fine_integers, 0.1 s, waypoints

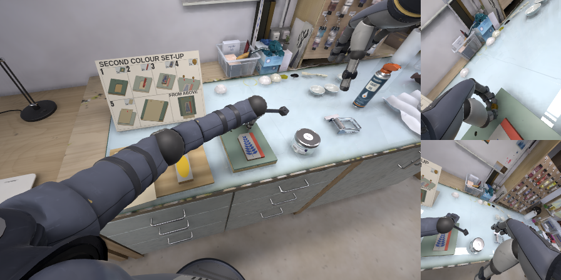R 538 -151 422, 0 0 -100, 100 0 0, 96, tips 15 -12 123, 21 106 124, 4 106 125, -13 107 122, -28 104 102. L 704 1 46, 1 1 -100, -99 -17 -2, 10, tips 15 -34 124, 24 -59 126, 6 -59 125, -10 -42 58, -21 -41 53. Base. Camera 126 20 618, 61 16 -77, 26 -97 0
53818,-15074,42161,-22210,-22201,11,9600,1493,-1203,12306,2112,10564,12424,394,10632,12533,-1255,10668,12163,-2815,10435,10223,70427,63,4608,-23894,20192,-120,968,1461,-3443,12405,2437,-5934,12591,600,-5886,12517,-987,-4157,5841,-2148,-4055,5291,0,0,0

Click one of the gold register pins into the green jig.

53687,-15046,42222,-22217,-22209,-2,9600,1492,-1200,12307,2112,10562,12425,393,10631,12533,-1256,10666,12164,-2816,10434,10224,70321,27,5096,-23991,20273,9,0,1555,-4367,12120,2256,-5197,12385,602,-5364,12328,-999,-4084,6416,-2082,-3971,5810,-2,2,-1
